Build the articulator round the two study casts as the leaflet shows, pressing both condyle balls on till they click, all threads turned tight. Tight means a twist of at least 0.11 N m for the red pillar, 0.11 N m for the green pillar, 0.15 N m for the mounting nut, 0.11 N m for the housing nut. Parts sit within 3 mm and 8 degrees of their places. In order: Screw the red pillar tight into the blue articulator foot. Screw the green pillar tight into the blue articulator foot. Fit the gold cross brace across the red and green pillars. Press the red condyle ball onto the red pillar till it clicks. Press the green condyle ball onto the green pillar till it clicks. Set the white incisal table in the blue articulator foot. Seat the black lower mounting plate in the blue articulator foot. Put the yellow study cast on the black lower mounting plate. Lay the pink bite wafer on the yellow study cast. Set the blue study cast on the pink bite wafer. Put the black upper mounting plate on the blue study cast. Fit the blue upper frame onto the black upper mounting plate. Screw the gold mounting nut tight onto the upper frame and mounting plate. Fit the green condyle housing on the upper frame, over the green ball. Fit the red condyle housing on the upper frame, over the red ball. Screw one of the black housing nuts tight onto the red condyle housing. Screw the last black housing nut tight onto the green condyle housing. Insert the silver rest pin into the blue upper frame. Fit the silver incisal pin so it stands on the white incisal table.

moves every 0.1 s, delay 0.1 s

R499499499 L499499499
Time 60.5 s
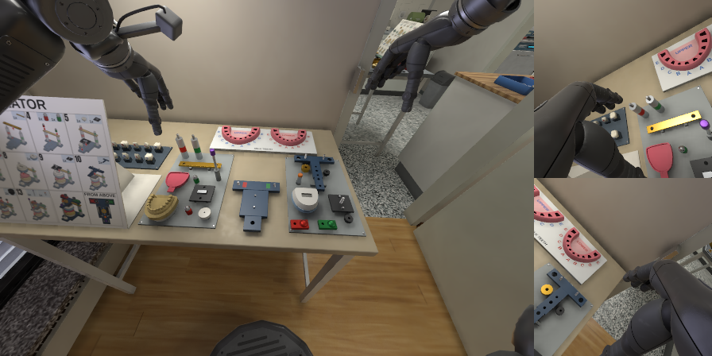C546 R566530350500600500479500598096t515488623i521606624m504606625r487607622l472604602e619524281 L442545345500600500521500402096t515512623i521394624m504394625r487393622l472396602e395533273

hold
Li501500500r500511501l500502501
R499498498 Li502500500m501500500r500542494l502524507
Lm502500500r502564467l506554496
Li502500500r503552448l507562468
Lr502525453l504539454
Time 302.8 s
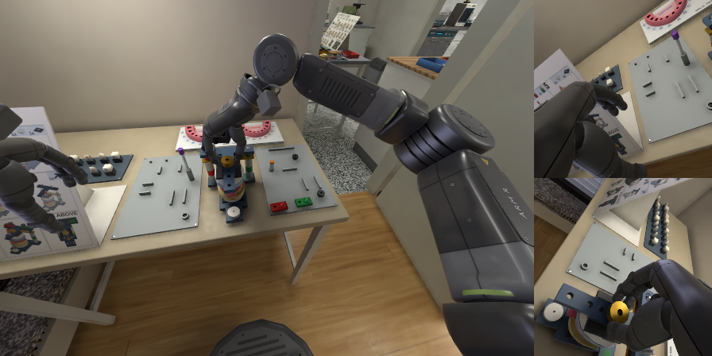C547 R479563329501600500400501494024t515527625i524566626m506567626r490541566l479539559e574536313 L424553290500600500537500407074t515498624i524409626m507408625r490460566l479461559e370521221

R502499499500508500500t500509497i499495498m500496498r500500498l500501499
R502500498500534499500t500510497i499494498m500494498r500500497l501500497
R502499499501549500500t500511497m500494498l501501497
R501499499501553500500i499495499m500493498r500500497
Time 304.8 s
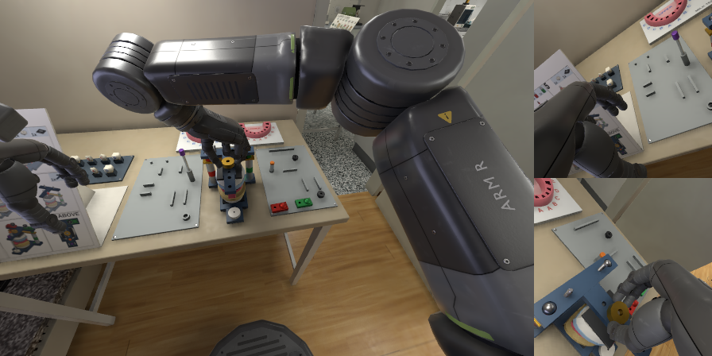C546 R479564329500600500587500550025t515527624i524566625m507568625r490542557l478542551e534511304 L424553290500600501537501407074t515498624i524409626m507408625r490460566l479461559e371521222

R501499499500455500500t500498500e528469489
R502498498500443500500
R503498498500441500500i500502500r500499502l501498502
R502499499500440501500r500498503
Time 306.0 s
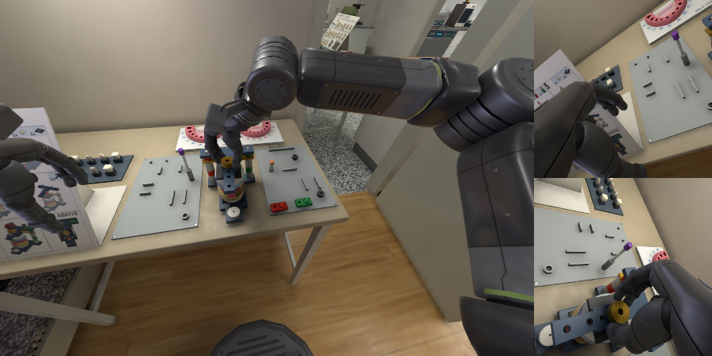C547 R479564329501600500410501545029t515525624i524569625m507569625r491540563l479539558e578520308 L424553290500600501537501407074t515498624i524409626m507408625r490460566l479461559e370521221

R501500501499446501500e482555517
R502499500499450501500t500504500i500495500m500495500
R502500499500468501500t499499500i500497500m500499500
R501499499501492500500t500505499i499497499m500498499l500500499
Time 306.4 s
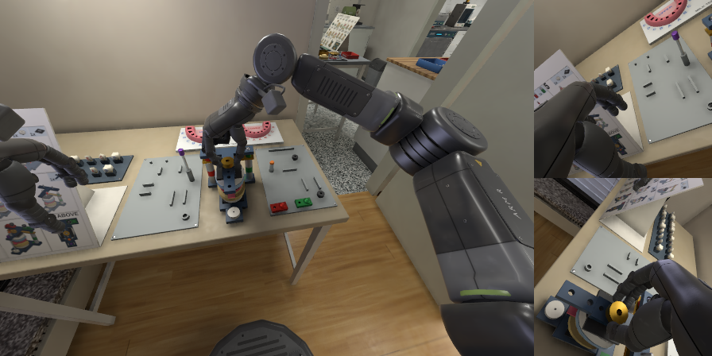C547 R479564330500600500402500479024t516527625i524566626m507565626r491540566l479539560e573537314 L424553290500600500537500407074t515498624i524409626m507408625r490460566l479461559e370521221

R501499498500522499500t500511497i499494498m500496498r499500497l500500498
R502499499500543499500t501517496i498493498m499494498l501500497
R502499499500552500500t502515496
R501499499501554501500t503515496i499493498m499494498r500500497l501501497
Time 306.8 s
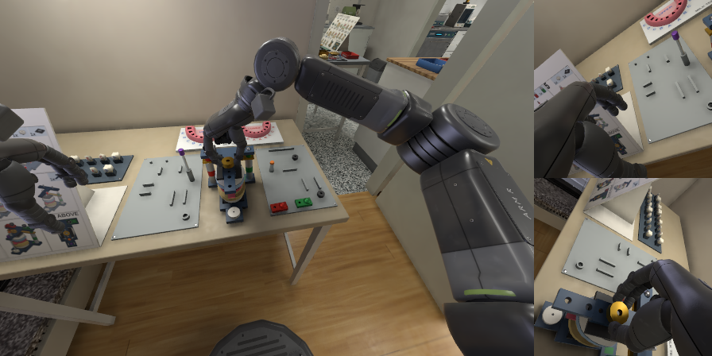C547 R479564330501600500401501512022t514528624i524565625m506565625r490540563l479539557e576536313 L424553290500600501537501407074t515498624i524409626m507408625r490460566l479461559e370521221

R500499498501554501500t503514496i499492497e497470494
R500499498500555501500m500493497r500500497l500500498
R500499498500556500500r500501497l500500498e472467497
R500499499500558500500
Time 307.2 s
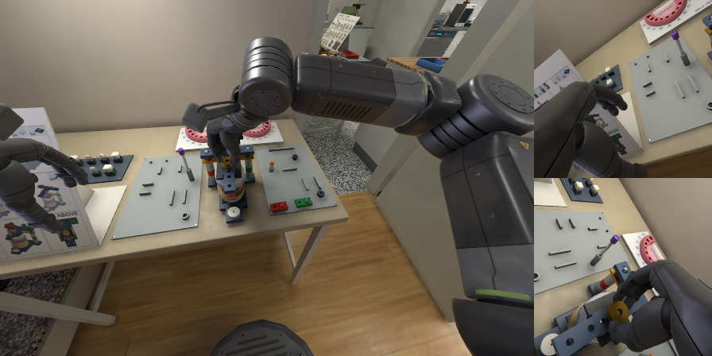C547 R479564329500600500434500575021t514529624i524565625m506564625r490540560l479539555e576525311 L424553290500600500537500407074t515498624i524409626m507408625r490460566l479461559e370521221

R499499499500561500500m500494498r500501497l500501498e451468495
R499499499500561500500
R500499499500561499500e441478491
R500499499500562499500t503514496r500501498l500501499e440475484
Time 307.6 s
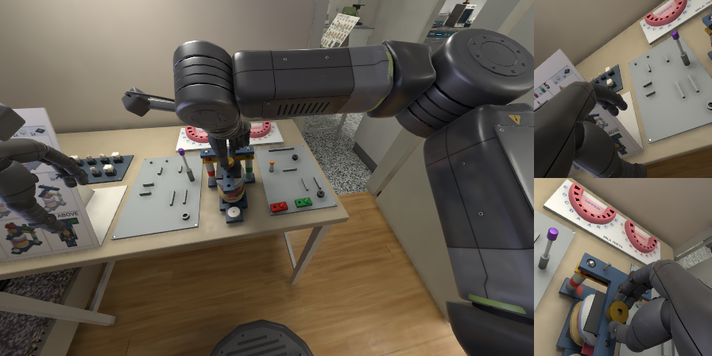C547 R479564329499600500509500600021t514528624i524565625m506564625r490541557l478540553e559514309 L424553290500600500537500407074t515498624i524409626m507408625r490460566l479461559e371521221

R501499499500562499500e443475479
R500498499500562499500
R500498499500549499500e461513497
R501499498499527500500
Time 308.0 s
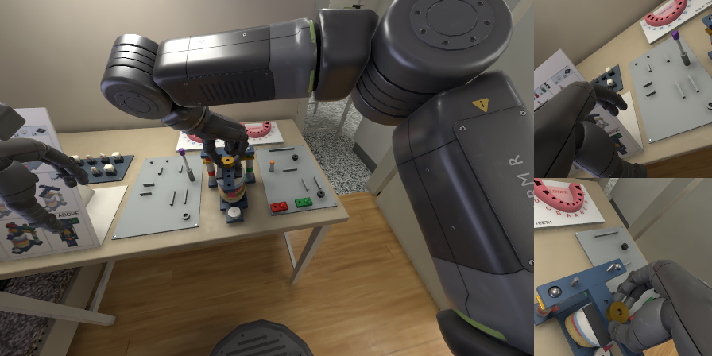C546 R479564330500600501579500561021t515528624i524565625m506564625r490542556l478541552e538506303 L424553290500600501537501407074t515498624i524409626m507408625r490460566l479461559e371521222

R502499499499509500500
Rt503511497i499492498m500495498r500501500l500501499
R501499498t503509498i499493499m500496499
hold
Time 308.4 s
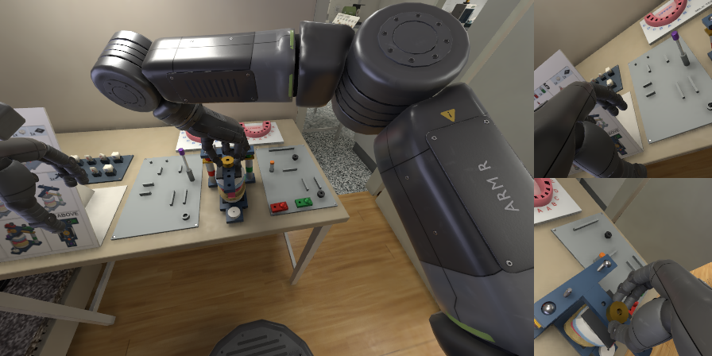C547 R479564329500600500587500549021t515528624i524565625m506564625r490542556l478542551e533510303 L424553290500600501537501407074t515498624i524409626m507408625r490460566l479461559e371521222

hold
hold
R500499499
hold
hold
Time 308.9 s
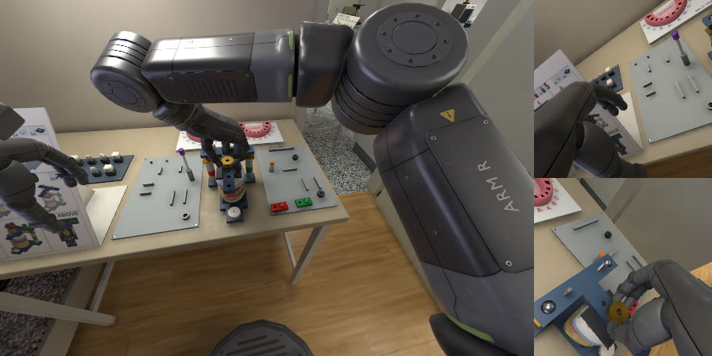C547 R479564329500600500587500549022t515528624i524565626m506564625r490543556l478542551e533510303 L424553290500600501537501407074t515498624i524409626m507408625r490460566l479461559e371521221

hold
Rt501505499i499497499m500498499
R501499499500499500500t500499500i500499500m500499500
Ri500501500m500501500
R501499499500495501500t500498500i500502500m500502500
R501499499500478501500t500498500i500502500m500503500e513484495
